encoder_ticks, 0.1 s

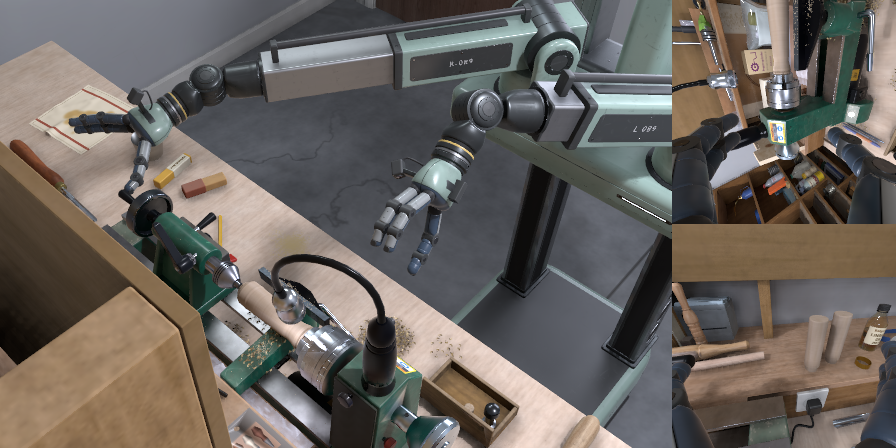R joints 37 88 223 70 -29 14, 798 -595 311, 97 -15 -21, -15 -99 4, 126, tips 0 -100 127, 12 100 130, -12 102 129. L joints -31 103 38 -42 -58 37, 640 -28 373, 86 14 -50, -51 11 -85, 98, tips 0 58 146, 12 -57 147, -12 -57 147. Torso joints 700. Camera 1221 402 1222, -49 -47 -74, -69 73 -1
2470,3044,223,2843,1714,2208,126,0,-100,127,12,100,130,-12,102,129,1692,3222,38,1574,1387,2470,98,0,58,146,12,-57,147,-12,-57,147,700

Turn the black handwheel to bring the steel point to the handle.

2443,3019,261,2874,1749,2182,126,0,-105,122,12,102,128,-12,103,129,1692,3222,38,1575,1387,2470,98,0,58,146,12,-57,147,-12,-57,147,700
